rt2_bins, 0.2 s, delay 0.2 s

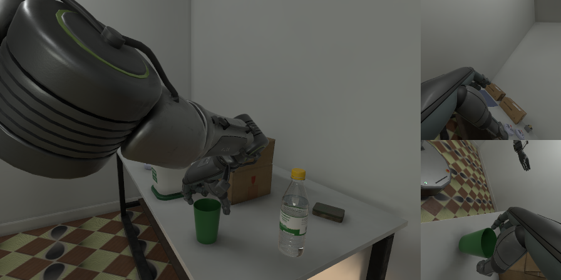R 484 -577 102, 40 -7 -91, 18 98 1, 60, tips 18 2 148, 18 109 149, 8 52 89, -12 48 79, -26 47 71. L 662 363 291, 55 -82 -17, -82 -50 -29, 114, tips 18 13 147, 25 -124 148, 5 -124 149, -15 -125 145, -33 -123 122. Camera -63 -742 407, 94 27 -22, 28 -96 2

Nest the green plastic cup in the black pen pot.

0 128 128 128 128 128 128 164 128 134 128 128 122 128 128 128 128 128 128 128 128 128 128 128 128 128 128 128 128 0 128 128 128 128 128 128 128 128 128 128 128 128 128 128 128
